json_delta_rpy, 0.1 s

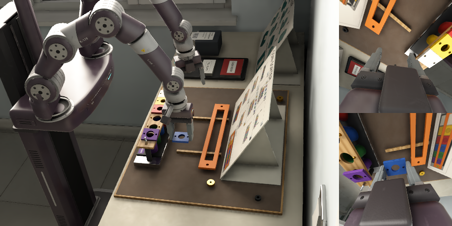R 457 -113 117, 0 -1 -100, 100 0 0, 56. L 439 170 136, 8 0 -100, -91 -41 -7, 74. Base. Camera 804 -1190 1071, -26 75 -60, 96 24 -12

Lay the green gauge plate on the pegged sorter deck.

{"right": {"position": {"x": -15.8, "y": 15.1, "z": 6.7}, "grip": 0.49}, "left": {"position": {"x": 16.7, "y": 16.3, "z": -5.6}, "rotation": {"roll": -0.6, "pitch": -1.5, "yaw": 5.9}}}
